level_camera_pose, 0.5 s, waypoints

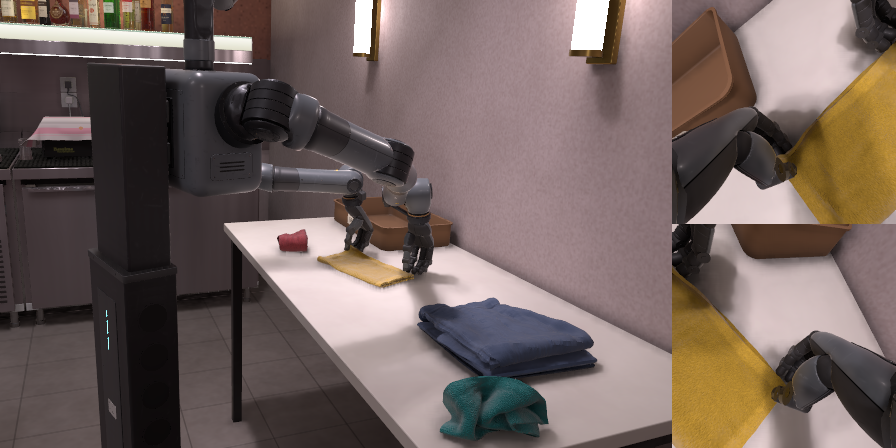R 228 536 1621, -27 90 -35, 55 44 71, 16, tips 17 30 124, 25 63 125, 6 63 125, -14 63 121. L 71 536 1788, -37 90 -24, -75 -44 -49, 16, tips 17 -30 124, 25 -63 125, 6 -63 125, -14 -63 121. Base. Camera 1367, 1 25 97, 100 -4 0
R557634655473590465555544571016t500500500i500500500m500500500r500500500 L518634697463590476425456451016t500500500i500500500m500500500r500500500 B500500500

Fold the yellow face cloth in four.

R563634660489598486560518578026t500495500i500505500m500505500r500505500 L524634702484598491418482446026t500505500i500495500m500495500r500495500
